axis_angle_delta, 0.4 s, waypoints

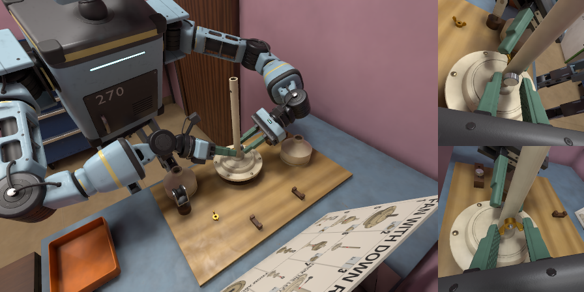R 490 113 109, 43 79 -44, 86 -21 46, 32. L 504 165 107, -32 -83 -46, -94 23 25, 26. Base. Camera 854 -229 575, -58 48 -66, 69 72 -7

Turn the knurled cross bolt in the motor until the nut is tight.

right position: 0.0 0.0 -0.1; rotation: -0.89 0.45 0.02 0.2; gripper: 0.0
left position: 0.0 0.0 0.0; rotation: 0.31 0.95 -0.04 5.3; gripper: 0.0
base: 0.0 0.0 0.0
